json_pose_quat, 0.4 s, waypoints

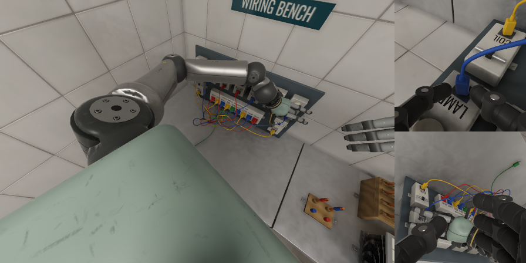R 504 -74 1298, 5 44 -89, -87 46 18, 27, tips 0 -23 145, 23 21 146, 0 21 146, -23 21 146. L 671 95 1092, 62 -39 -68, -9 83 -55, 17, tips 0 19 143, 23 -82 143, 0 -16 146, -23 -85 143. Base. Camera 102 53 1572, 34 42 -84, 77 -64 0
{"right": {"position": [0.504, -0.074, 1.298], "rotation": [0.135, -0.484, 0.844, 0.186], "gripper": 0.027, "thumb": [0.000, -0.023, 0.145], "index": [0.023, 0.021, 0.146], "middle": [0.000, 0.021, 0.146], "ring": [-0.023, 0.021, 0.146]}, "left": {"position": [0.671, 0.095, 1.092], "rotation": [0.302, -0.135, 0.908, -0.258], "gripper": 0.017, "thumb": [0.000, 0.019, 0.143], "index": [0.023, -0.082, 0.143], "middle": [0.000, -0.016, 0.146], "ring": [-0.023, -0.085, 0.143]}, "base": [0.000, 0.000, 0.000]}

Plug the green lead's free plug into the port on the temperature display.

{"right": {"position": [0.503, -0.073, 1.298], "thumb": [0.000, -0.023, 0.144], "index": [0.023, 0.022, 0.147], "middle": [0.000, 0.022, 0.147], "ring": [-0.023, 0.022, 0.147]}, "left": {"position": [0.596, 0.125, 1.121], "rotation": [0.275, 0.007, 0.933, -0.231], "gripper": 0.027, "thumb": [0.000, 0.024, 0.144], "index": [0.023, -0.100, 0.132], "middle": [0.000, -0.021, 0.146], "ring": [-0.023, -0.102, 0.130]}}
